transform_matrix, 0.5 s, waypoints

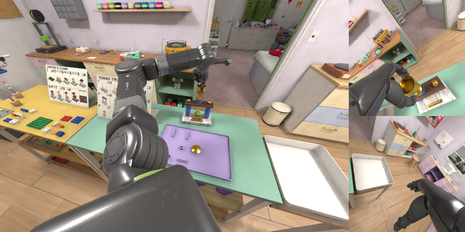R 456 -209 382, 0 0 -100, 100 0 0, 96, tips 15 -12 123, 21 106 124, 4 106 125, -13 107 122, -28 104 102. L 431 589 266, 1 -1 -100, -53 -85 0, 59, tips 15 -10 125, 24 -84 126, 6 -84 125, -10 -40 66, -21 -39 59. Base. Head 66 42. Camera 31 78 616, 30 67 -68, 91 -41 -1
right matrix: 0.000 1.000 0.001 0.456 1.000 0.000 -0.001 -0.209 -0.001 0.001 -1.000 0.382; gripper: 0.096; thumb: 0.015 -0.012 0.123; index: 0.021 0.106 0.124; middle: 0.004 0.106 0.125; ring: -0.013 0.107 0.122; little: -0.028 0.104 0.102
left matrix: 0.850 -0.527 0.006 0.431 -0.527 -0.850 -0.009 0.589 0.010 0.004 -1.000 0.266; gripper: 0.059; thumb: 0.015 -0.010 0.125; index: 0.024 -0.084 0.126; middle: 0.006 -0.084 0.125; ring: -0.010 -0.040 0.066; little: -0.021 -0.039 0.059
base: 0.000 0.000 0.000
head: 1.147 0.738

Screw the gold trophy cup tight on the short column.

right matrix: 0.000 1.000 -0.001 0.456 1.000 0.000 0.000 -0.209 0.000 -0.001 -1.000 0.381
left matrix: 0.868 0.497 -0.006 0.432 0.497 -0.868 -0.005 0.590 -0.008 0.002 -1.000 0.264; index: 0.023 -0.084 0.126
base: 0.000 0.000 0.001
